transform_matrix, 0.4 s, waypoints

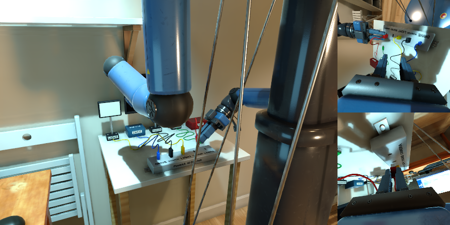R 317 -38 838, -2 75 -67, -98 10 14, 16. L 349 128 947, 0 -61 -79, 0 79 -61, 36. Base. Camera -389 386 1225, 87 -36 -33, -38 -93 0
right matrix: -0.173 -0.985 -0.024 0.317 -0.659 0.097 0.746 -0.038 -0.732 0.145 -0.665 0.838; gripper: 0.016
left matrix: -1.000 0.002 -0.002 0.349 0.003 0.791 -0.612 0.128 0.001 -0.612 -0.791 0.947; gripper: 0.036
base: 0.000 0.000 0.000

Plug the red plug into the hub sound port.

right matrix: 0.001 -1.000 -0.008 0.309 -0.574 -0.007 0.819 -0.021 -0.819 0.004 -0.574 0.832; gripper: 0.000
